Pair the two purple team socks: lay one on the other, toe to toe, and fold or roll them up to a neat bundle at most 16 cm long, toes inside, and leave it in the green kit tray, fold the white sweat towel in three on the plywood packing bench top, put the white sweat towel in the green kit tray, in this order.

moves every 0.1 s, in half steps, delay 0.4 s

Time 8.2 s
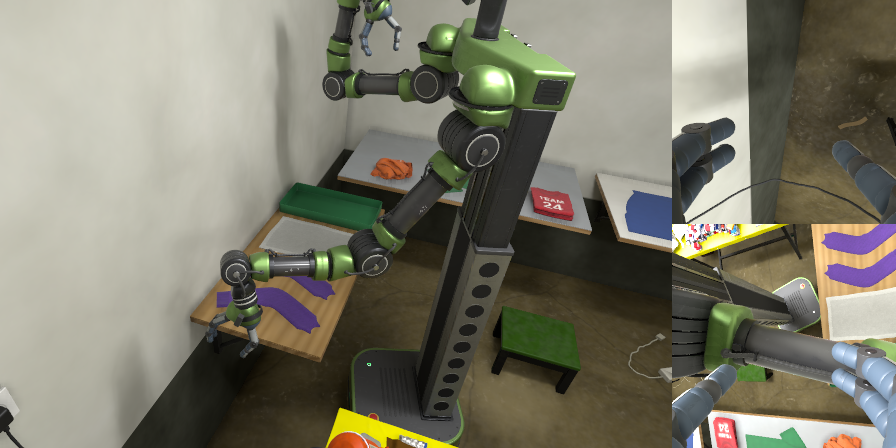C535 R541588623520591463412533534072t500455645i512544646m488544646e513626651 L445739444461592489589534470075t500546646i512455647m488455647e535680473

R405618443462564488500t500507498i500495499m500495499 L555518563493534489500t500495499i500503499m500503499
R404620454462562488500t500503500i500497500m500497500 L556518565493534489500t500487496i500510497m500510497
R403622462464562487500t500505499i500496499m500496499 L557516563493536489500t500496499i500503499m500503499
R409628467468560487500t500513497i500489498m500489498 L558514565493536489500t500490498i500508499m500508499
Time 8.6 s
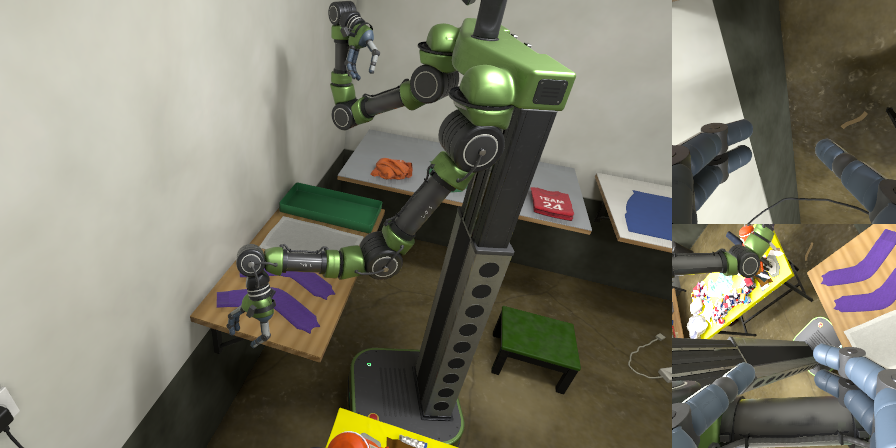C535 R527606611511578438432551553043t500470646i512530647m488530647e523652645 L454742455466594492583526450047t500532646i512469647m488469647e543685479

R413632470470558486500t500501500i500499500m500499500 L557514563493536489500t500503502i500500502m500500502
R420638471472556486500t500508498i500494499m500494499 L556512565493536489500t500497500i500502500m500502500
R424642470472556486500t500494502i500503501m500503501 L556512565493536489500t500505502i500498501m500498501
R429644467474554485500 L558510567493536489500
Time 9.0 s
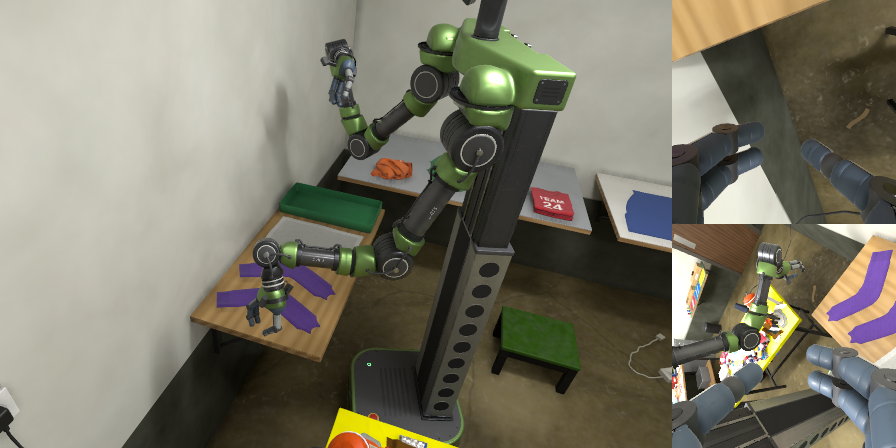C535 R510626603491562422458569559032t500476645i512525646m488525646e540675632 L463745466471596495572518433029t500522644i512476645m488476645e552690483

R434646463473554488500 L558512567495536489500t500504501
R438644461471558488500 L558510567496536491500
R441642458469562489500 L558510567496538491500i500499500m500499500
R442636460470564486500 L558508567496538491500
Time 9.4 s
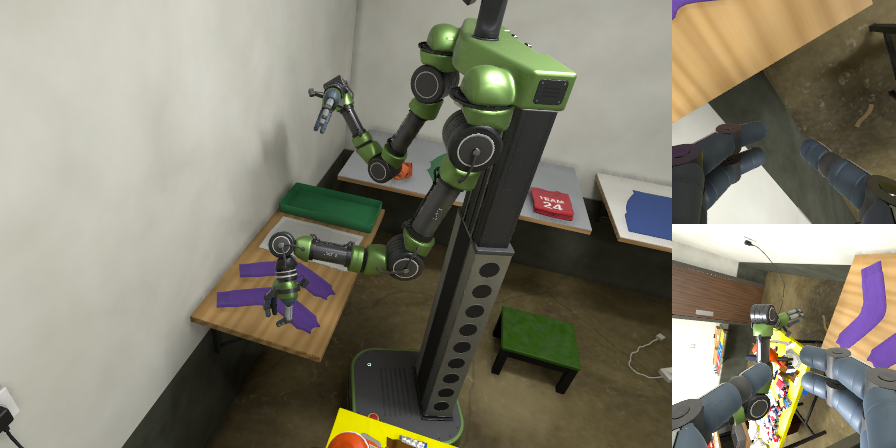C535 R495649598470550418485582555025t500479644i512522646m488522646e559690616 L473748477476597496557511418028t500523645i512478646m488478646e561692486

R447632465472566484500 L558508569496538491500
R452626478475568479500 L558508569496536491500
R459624489476568477500 L561508570496536493500
R467622501481568469500 L561506570496538493500
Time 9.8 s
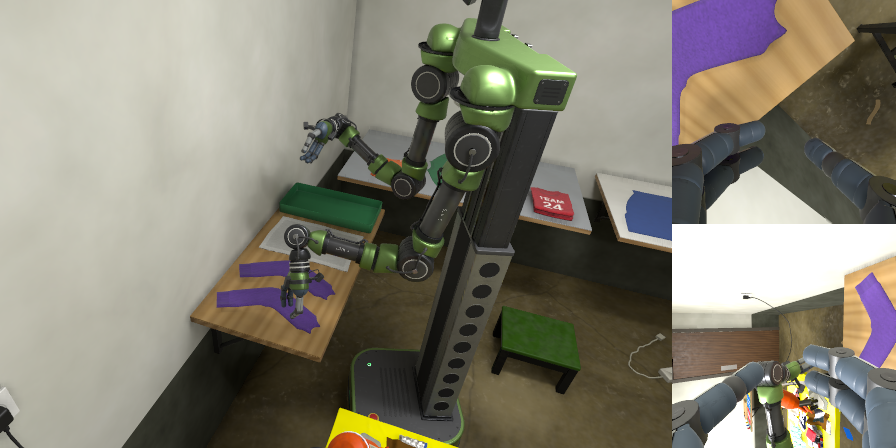C535 R483673592448539424508591541031t500475645i512524646m488524646e580695599 L482750489481598498538505408032t500525646i512476647m488476647e570694488

R475622508484566467500 L561506570499538494500
R483620514487566460500 L559506571499538494500
R490618519491564459500 L561506570499538494500
R497608521492562457500 L559506571499538494500
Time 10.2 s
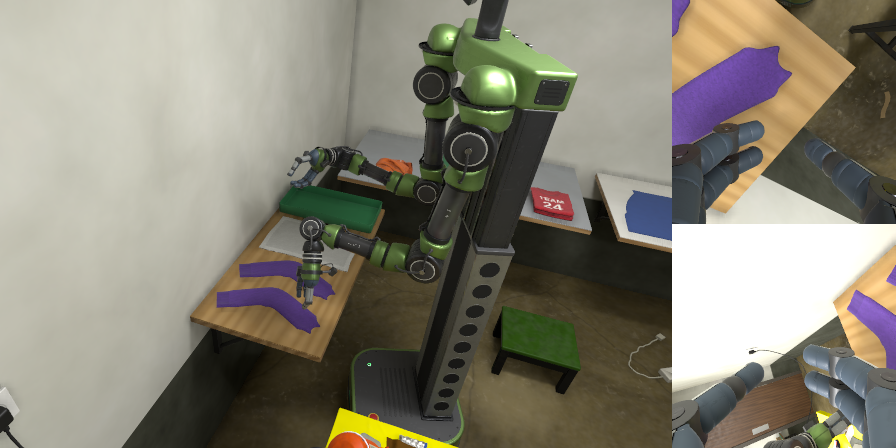C535 R474694589427536443531593519031t500475645i512524646m488524646e598695589 L492751501486599499517501402032t500525646i512476647m488476647e577695488

R503596524493558459500 L558504567499536494500
R503564522495548470500 L545502553499528496500
R505540515498534480500 L533502536500520498500
R506524509499522486500 L521502522502512500500
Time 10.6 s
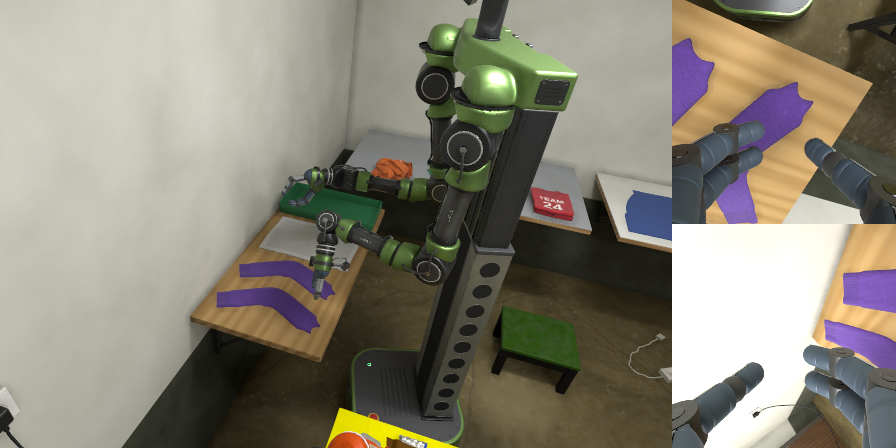C535 R471715592420551469555583496031t500475645i512524646m488524646e609693589 L502752513489599500495499400032t500525646i512476647m488476647e582696486

R508520506497516488500 L516502517502510500500
R506518509497514488500 L516500517502508498500
R504516509497514488500 L516500517500508498500
R504514509498514490500 L516500517500508498500
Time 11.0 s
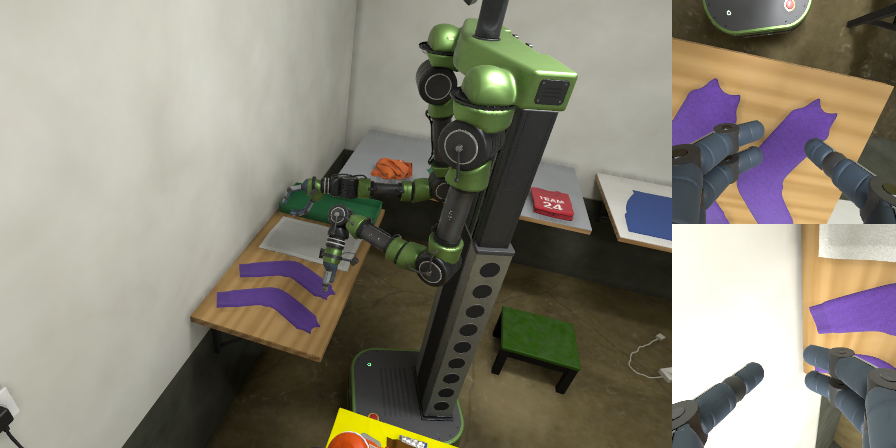C535 R471727596424564487565572477031t500475645i512524646m488524646e610692593 L510753522491600500479498402033t500525646i512476647m488476647e585696485

R506514509498516490500 L516500517500510500500
R511522520497524486500 L524500525500514500500
R520538536495540477500 L539502545500524498500
R534556558491552467500 L552504560500532498500
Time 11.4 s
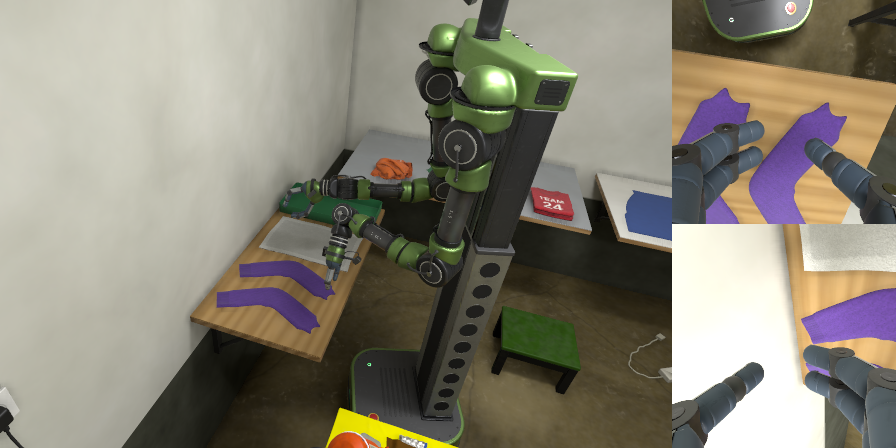C535 R472731597428569493568567470031t500475645i512524646m488524646e610692595 L512753525492600501474499404033t500525646i512476647m488476647e586696484

R550568575489558459500 L561504570500538498500
R564574586484558454500 L563504572502538498500
R577576587481554451500 L563504572502538498500
R588570574476552448500 L561506570502538498500
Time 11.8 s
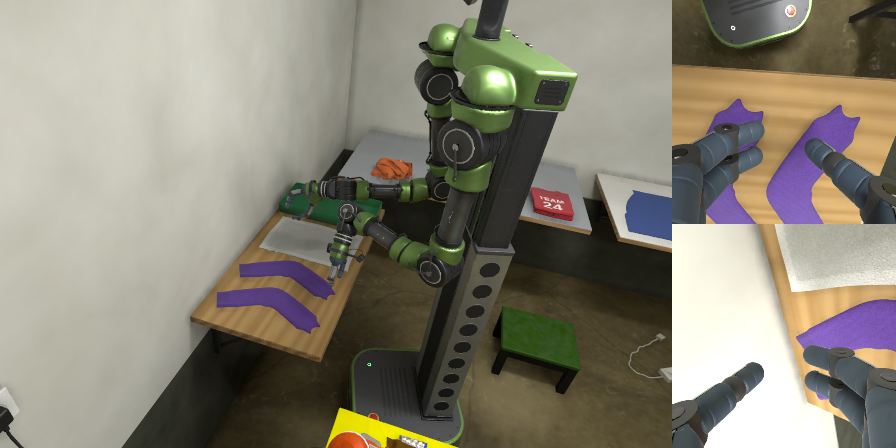C535 R474736602435576503568560458031t500475645i512524646m488524646e609693596 L516754531493600501464499407033t500525646i512476647m488476647e586696484

R596558552474548448500 L558504569502538500500
R595534522474544448500 L555504563502534500500
R588512489475538454500 L550504557502530500500
R571492468481530461500 L542502548502526498500
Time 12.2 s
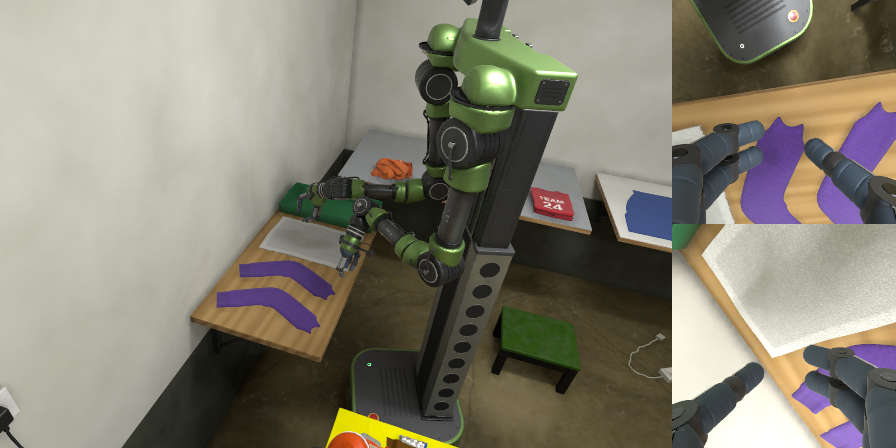C535 R485749617460591512562537431031t500475645i512524646m488524646e605694595 L527754543494600503444499417033t500525646i512476647m488476647e586696483

R551484462488522472500 L533502538502520498500
R532484470492512481500 L524500523502514500500
R516490482496506491500
hold
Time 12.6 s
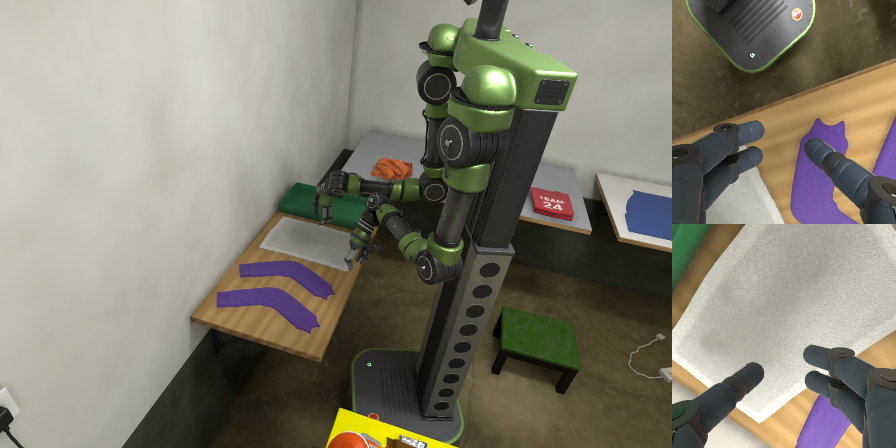C535 R501755620489599504549509413031t500475645i512524646m488524646e602694593 L536755554495600504429499430033t500525646i512476647m488476647e585696485

R502498498
hold
hold
hold
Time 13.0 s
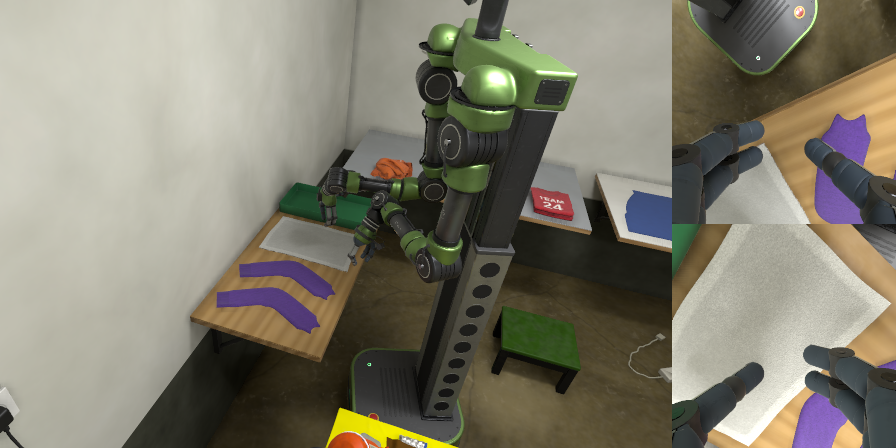C535 R507753615500600499543499410031t500475645i512524646m488524646e601694594 L539756558496600505424500436033t500525646i512476647m488476647e585696486

hold
R504498499
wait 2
R502498498
hold
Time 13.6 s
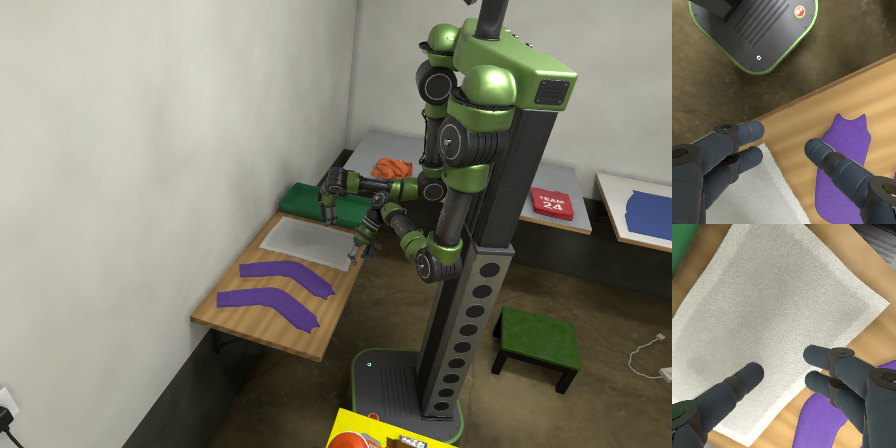C535 R507753615500600499543499410031t500475645i512524646m488524646e600694594 L539756558496600505424500436033t500525646i512476647m488476647e585696486

hold
B503501500
B510503500
B522507500
L497500497 B534511500
B545514500
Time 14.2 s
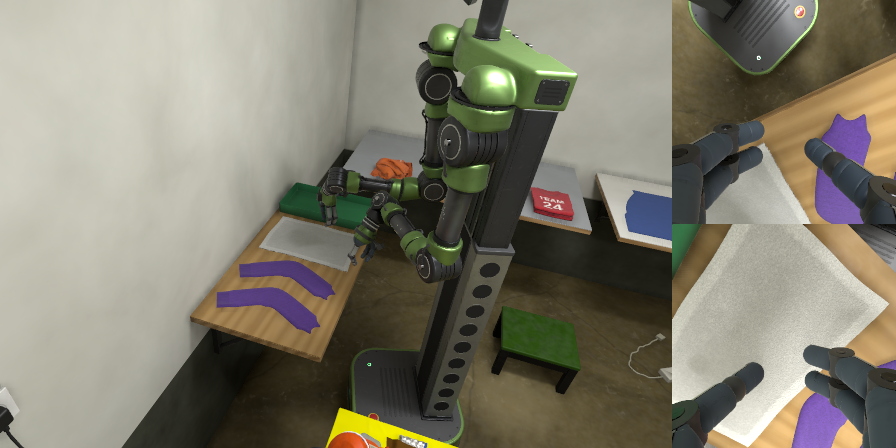C535 R507753615500600499543499410031t500475645i512524646m488524646e601694594 L539756558496600505424500436033t500525646i512476647m488476647e585696486

B553516500
B558518500
B560519500
B559519500
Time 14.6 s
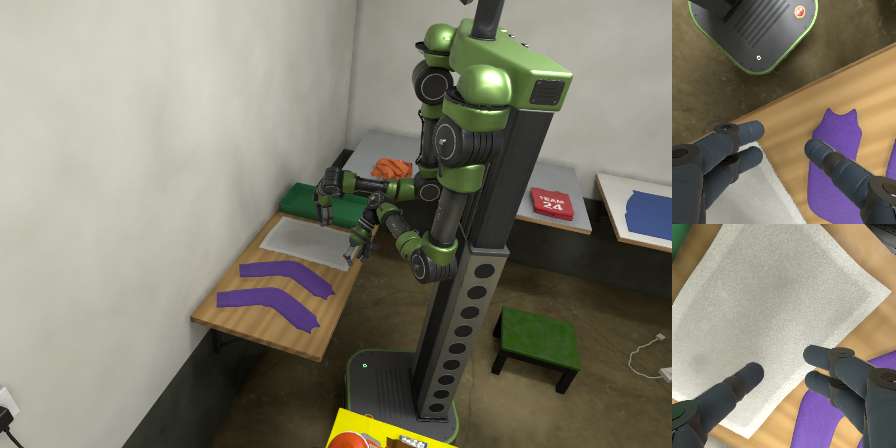C535 R501753613499600499543500410031t500475645i512524646m488524646e593694592 L533755556495600505424499436033t500525646i512476647m488476647e577696483

B557518500
B552516499
B544513499
B534510500
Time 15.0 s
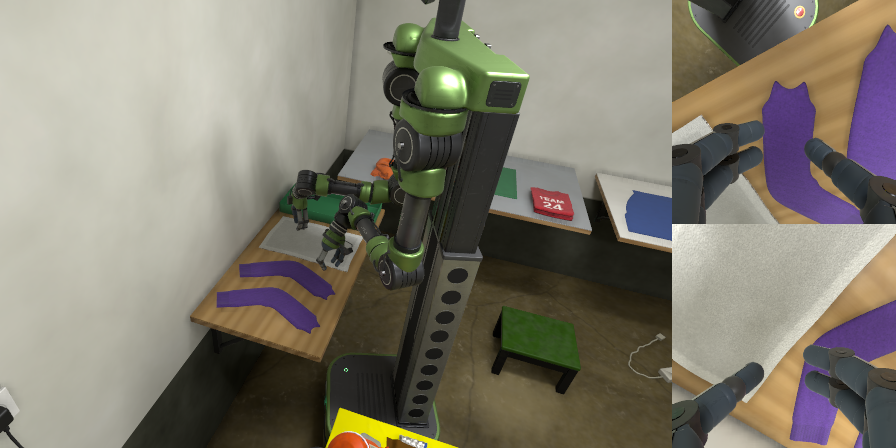C535 R476753606500600499543499410031t500475645i512524646m488524646e570694585 L508756548496600505424500436033t500525646i512476647m488476647e555696476

B523507501
B511504500
hold
hold
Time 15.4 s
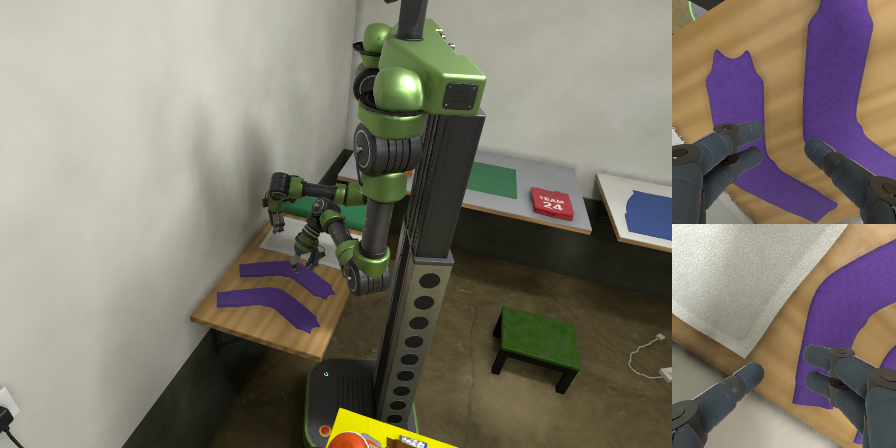C535 R454753599500600500542499409031t500475645i512524646m488524646e549694578 L487756542496600506423500436033t500525646i512476647m488476647e533696469

hold
hold
hold
hold
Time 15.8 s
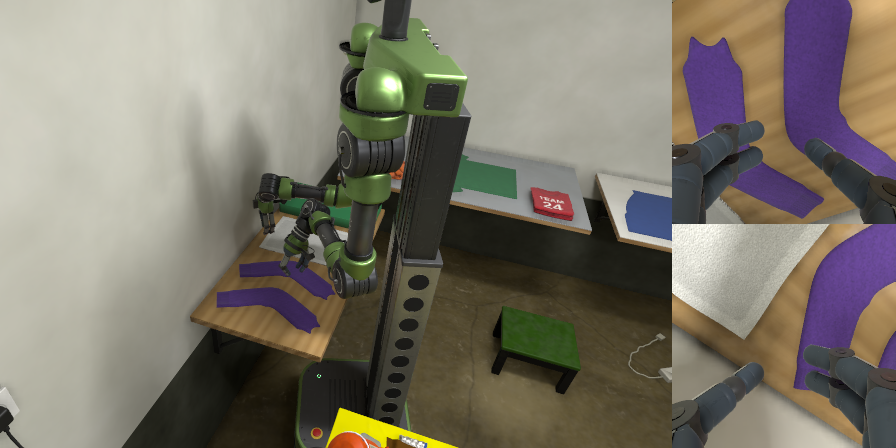C535 R448753597500600500543499409031t500475645i512524646m488524646e543694576 L481756540496600506423500436033t500525646i512476647m488476647e527696467

hold
hold
hold
hold
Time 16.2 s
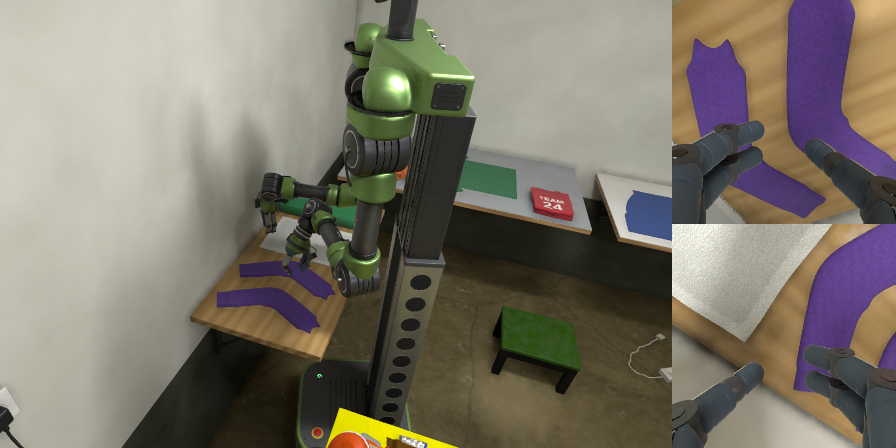C535 R449753597500600499543499409031t500475645i512524646m488524646e543694576 L482755540496600505423500436033t500525646i512476647m488476647e527696468

hold
hold
R499502494500496500500 L506502499500506500500
R498504490500490500500 L512504499500512500500
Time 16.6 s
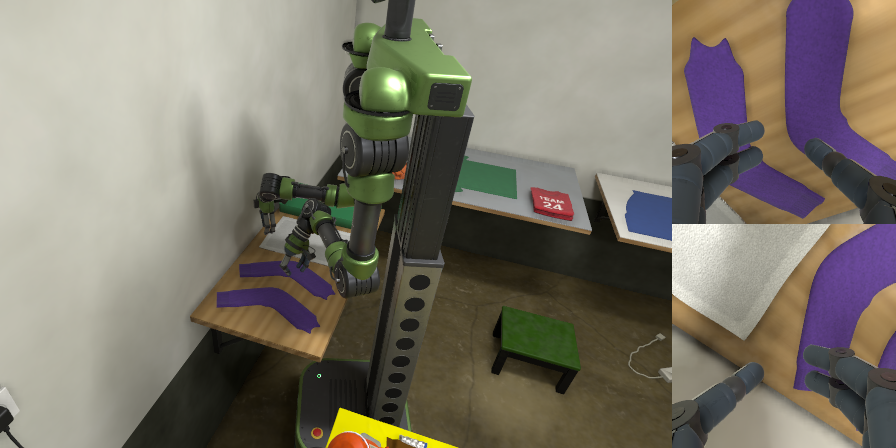C535 R449753597500600499543499409031t500475645i512524646m488524646e542694576 L481755540496600505423500436033t500525646i512476647m488476647e527696467

R495508485500480500500 L521508501498520500500
R491512479500474500500 L530510504498528500500
R488516474500466500500 L536514506498536500500
R485518471500462500500 L540516505496542501500
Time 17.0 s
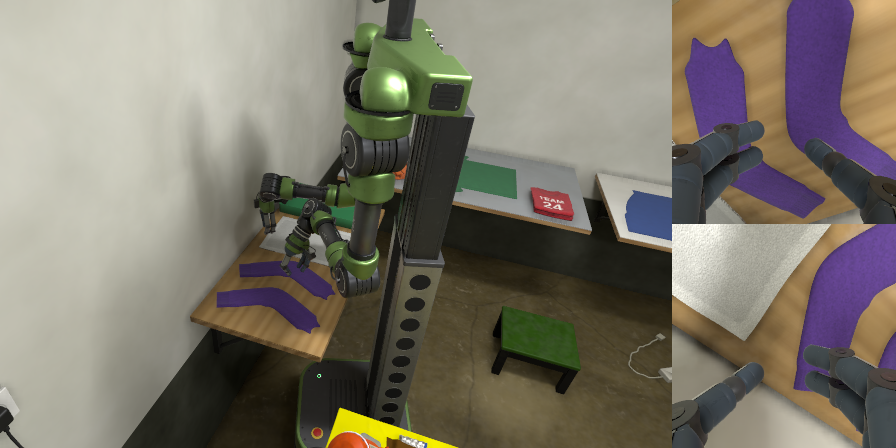C535 R449753597500600499543499410031t500475645i512524646m488524646e542694576 L481756540496600505423500436033t500525646i512476647m488476647e527696467

R485518469500458502500 L542518505497546503500
R485520469500458502500 L542518505498546500500
R484520467500458502500 L544518506498546500500
R482520467498458500500 L544518506498546500500
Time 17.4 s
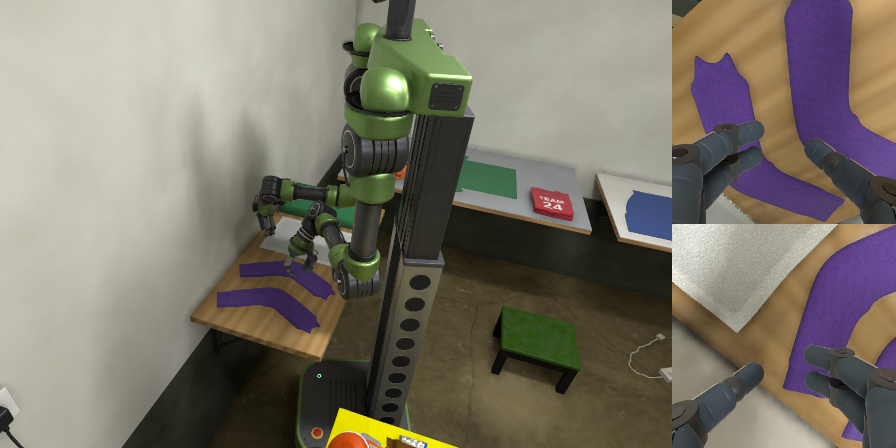C535 R447755594501600500555499416031t500475645i512524646m488524646e543694577 L485757541496600505414499448033t500525646i512476647m488476647e528696465

R482520467498458500500 L543520507498546500500
R483520469498458500500 L543520507498546500500
R483522469500460502500 L541522507498546498500
R483524469500460502500 L539522510498546500500
